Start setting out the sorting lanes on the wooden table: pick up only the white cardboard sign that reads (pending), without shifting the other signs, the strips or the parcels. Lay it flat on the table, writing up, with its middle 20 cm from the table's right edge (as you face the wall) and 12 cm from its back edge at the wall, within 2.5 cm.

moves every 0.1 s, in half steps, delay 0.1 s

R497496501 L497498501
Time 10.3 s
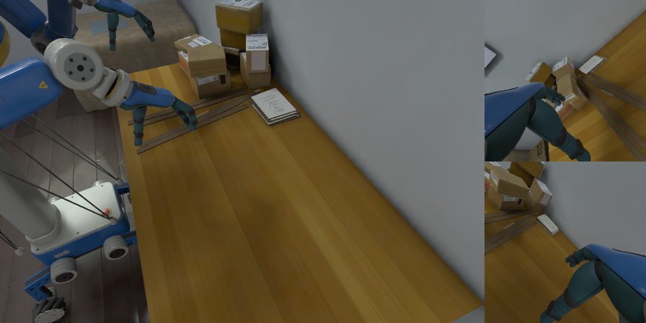C547 R457599368500600500588500547096t515488623i521606624m504606625e372556303 L418589459500600500412500453096t515512623i521394624m504394625e343595482

B499500500
B498500500
B497500500
B498496500
B498484500
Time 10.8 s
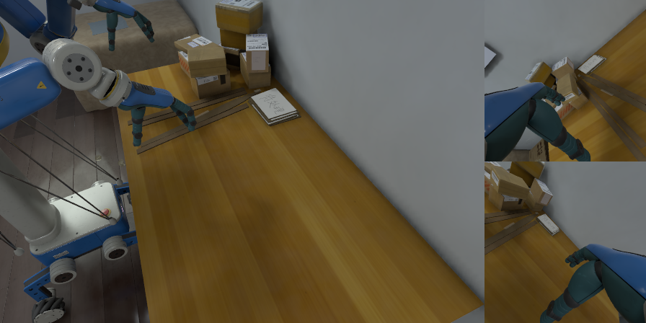C547 R456599367500600500588500547096t515488623i521606624m504606625e372555303 L417589459500600500412500453096t515512623i521394624m504394625e343595482

B497468500
B495455500
B494449500
L505496482 B494449500
B495457500
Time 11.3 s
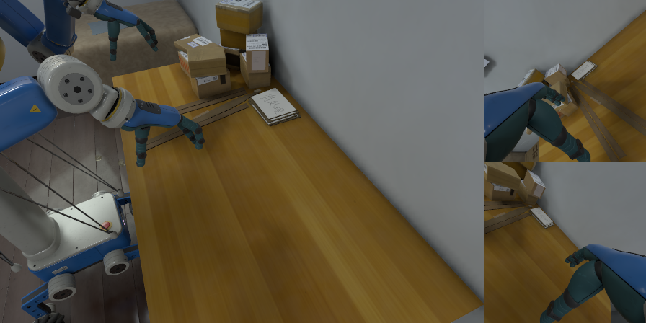C547 R464599348500600500588500547096t515488623i521606624m504606625e378555286 L425589440500600500412500453096t515512623i521394624m504394625e350595465

B496471500
B499487500
B504493500
B510486500
B517472500
